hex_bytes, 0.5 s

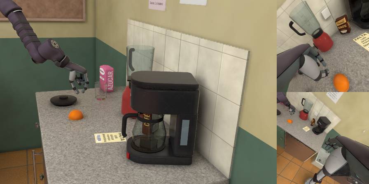R -567 112 722, 0 100 0, 94 0 35, 114, tips 15 -24 137, 21 109 141, 4 109 141, -13 110 136, -28 111 118. L -266 455 1397, 12 99 2, -94 12 -31, 1, tips 15 -28 140, 15 -53 141, 7 -35 80, -9 -32 70, -22 -31 63. Camera 1496, 1 31 95, 100 -4 0

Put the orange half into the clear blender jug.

8008008008008008000008008008008008008008008008008008008008008008007DB922A876ED7DE7F38318019277FA8006DD7FC800800800800800800800800800
